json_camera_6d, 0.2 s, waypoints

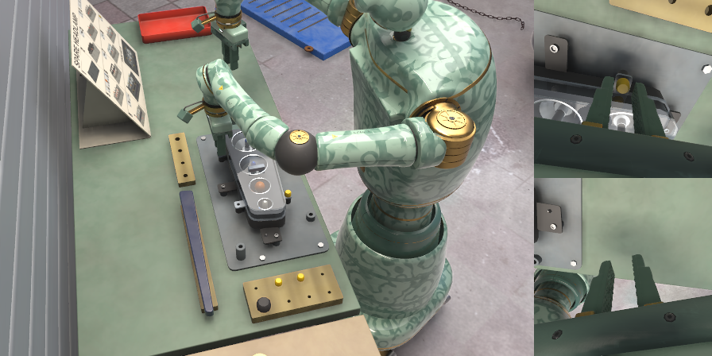R -98 -313 1567, 0 70 72, -59 -58 56, 22. L -118 -79 1463, -1 70 72, -25 -70 67, 22. Base. Camera 1083, 0 -69 -72
{"right": {"position": [-0.098, -0.313, 1.567], "rotation": [-0.810, 0.418, -0.411, -0.586, -0.583, 0.562], "gripper": 0.022}, "left": {"position": [-0.118, -0.079, 1.463], "rotation": [-0.967, 0.177, -0.182, -0.254, -0.695, 0.672], "gripper": 0.022}, "base": [0.000, 0.000, 0.000]}

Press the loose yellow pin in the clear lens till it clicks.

{"right": {"position": [-0.098, -0.313, 1.566], "rotation": [-0.811, 0.416, -0.411, -0.585, -0.586, 0.561], "gripper": 0.022}, "left": {"position": [-0.118, -0.081, 1.461], "rotation": [-0.971, 0.170, -0.171, -0.241, -0.702, 0.671], "gripper": 0.022}, "base": [0.000, 0.000, 0.000]}
